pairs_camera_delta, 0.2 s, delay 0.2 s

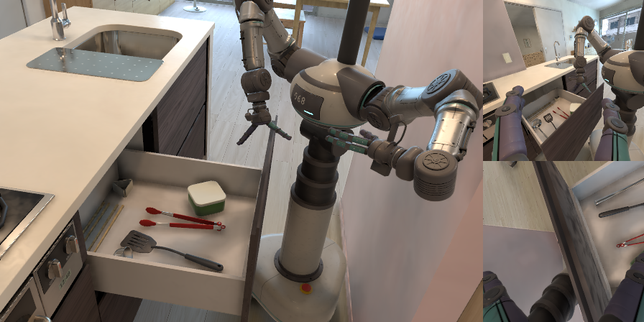R 62 -42 1090, 13 98 12, -87 6 48, 83, tips 0 -73 78, 8 73 80, -8 73 79. L 199 -49 750, -60 -42 68, 77 -9 63, 83, tips 0 50 96, 8 -49 97, -8 -49 97. Camera 944, 7 -83 -55

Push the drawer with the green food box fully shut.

R: position x=+89 y=+17 z=-26 rotation rx=-2.9 ry=-6.6 rz=-10.9 thumb thumb_x=+0 thumb_y=+0 thumb_z=+0 index index_x=+0 index_y=+0 index_z=+0 middle middle_x=+0 middle_y=+1 middle_z=+0 | L: position x=+0 y=+0 z=+0
